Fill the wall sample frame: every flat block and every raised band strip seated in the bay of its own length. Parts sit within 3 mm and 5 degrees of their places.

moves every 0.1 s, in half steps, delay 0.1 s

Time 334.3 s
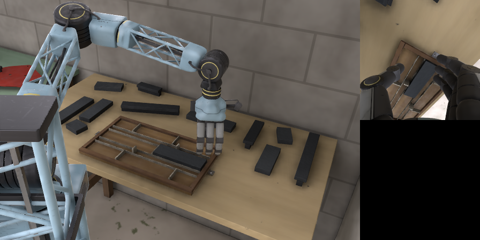C533 R531684505500600497506497400078t500448676i530549678m500549678r470549678e422596537

R568500502501462499500
R568498502501462499500
R568498502500460497500e560496487
R568500505500460497500e557502487
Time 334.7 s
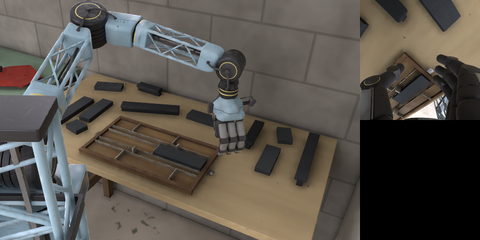C533 R545684506501600497533497406078t500448676i530549678m500549678r470549678e435595534

R568500505501462499500e559502486
R567500504500462500500e560500482
R568498502500462500500e560502482
R567500504501462499500
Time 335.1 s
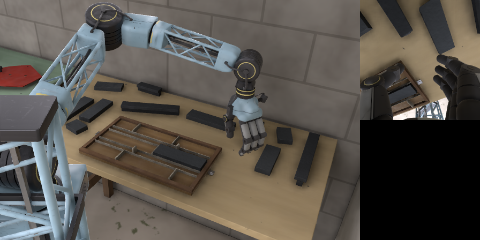C533 R559684507501600497558497419078t500448676i530549678m500549678r470549678e448595531

R570500504501462499500
R568500502501462499500
R567502504501460499500e558508477
R562506503501464499500e554514479
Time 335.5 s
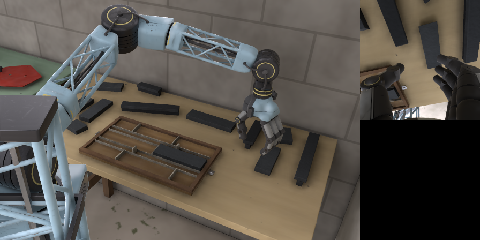C533 R572684508502600498578497437078t500448676i530549678m500549678r470549678e460596526

R557516503501468499500e550516481
R544524502501476499500
R524528500501486499500
R507526501
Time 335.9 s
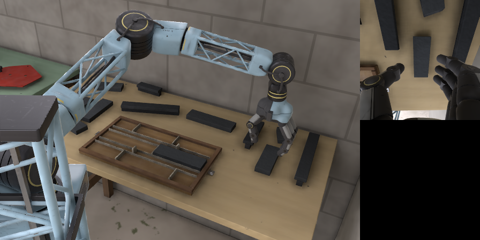C533 R583688508502600498589498455078t500448676i530549678m500549678r470549678e469599523

R500516500
R500508500
hold
hold
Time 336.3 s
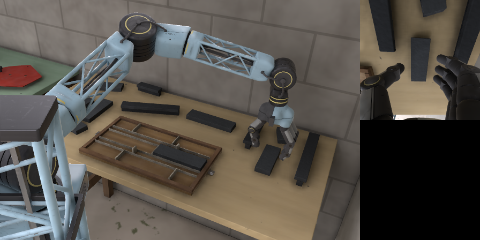C533 R583691508502600499590497456078t500448676i530549678m500549678r470549678e469600523

hold
R499512499t500502500i500498500m500498500r500498500
R497524497t500505500i500495500m500495500r500495500
R497536497e502524507
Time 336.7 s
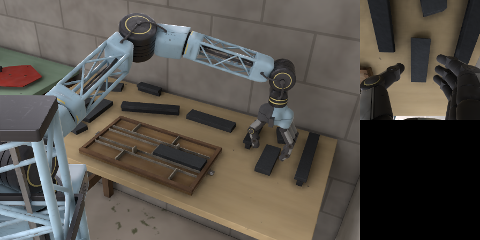C533 R583694508502600499589497455074t500449676i530547678m500547678r470547678e469601523

R499536499t500505500i500495500m500495500r500495500
R500534500t500505500i500495500m500495500r500495500
R500524500t500505500i500495500m500495500r500495500
R500516500t500505500i500495500m500495500r500495500
